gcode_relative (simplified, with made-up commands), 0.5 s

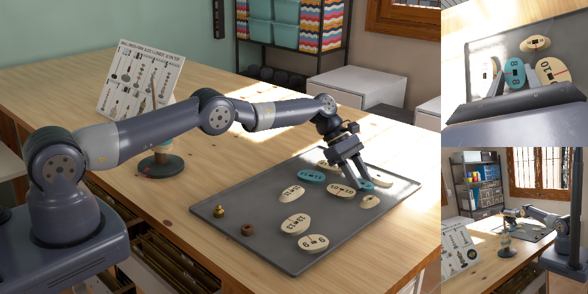R 750 -299 22, 5 -64 -77, -100 -8 1, 44. Base. Camera -228 -888 647, 58 69 -43, 76 -65 -3

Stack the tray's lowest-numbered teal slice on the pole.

G91 G1 X-0.8 Y0.5 Z28.4 A0.1 B-0.1 C0.4 S36.1
